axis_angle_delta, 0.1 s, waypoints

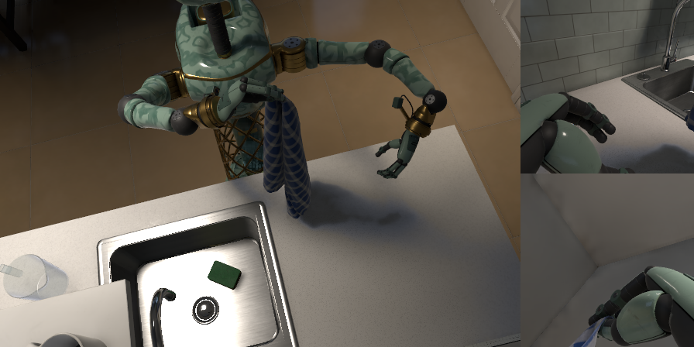R 405 92 1496, 21 96 -21, 6 20 98, 0, tips 10 37 104, 18 39 104, 2 41 107. L 427 333 1108, -12 -67 -74, -98 18 -1, 40, tips 13 -13 104, 18 -66 105, 4 -66 105. Camera 874 36 2182, -42 -1 -91, 21 97 -11

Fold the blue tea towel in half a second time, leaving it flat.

right position: -0.8 1.2 0.3; rotation: 0.14 -0.07 0.99 11.5; thumb: 0.7 3.0 -1.7; index: -0.3 -1.8 -1.0; middle: 0.3 -1.3 -0.8
left position: 0.0 0.0 0.1; rotation: 0.88 -0.14 0.46 0.4; gripper: 3.9; thumb: 0.0 0.0 0.0; index: 0.0 0.0 0.0; middle: 0.0 0.0 0.0
